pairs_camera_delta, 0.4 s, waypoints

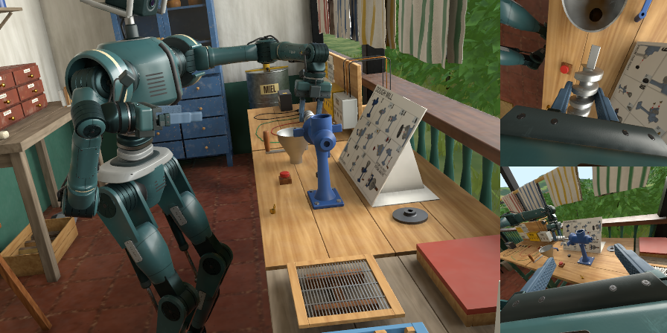R -145 -119 1014, 87 -12 48, 50 23 -84, 110. L 193 -157 1479, -7 94 33, 100 4 8, 41. Base. Camera 560, -11 -94 -33

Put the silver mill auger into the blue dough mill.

R: position x=-1 y=+0 z=+0 rotation rx=+0.0 ry=+0.0 rz=-0.1 | L: position x=+3 y=+23 z=-74 rotation rx=-0.3 ry=+1.1 rz=-0.1 grip=-11 | base forward=+0 left=+0 turn_left=+0.0
